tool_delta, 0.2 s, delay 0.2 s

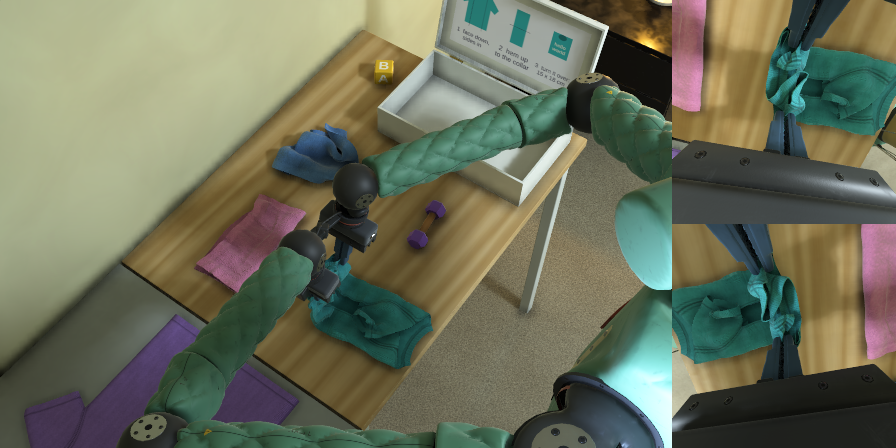R -52 1574 1035, -16 98 -12, -83 -7 55, 3. L -105 1572 949, 6 98 20, 83 6 -55, 3. Base. Camera 1670, -3 81 58, 100 4 0

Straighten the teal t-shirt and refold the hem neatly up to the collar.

R501485490497500499497 L502514490503500501498 B500500500
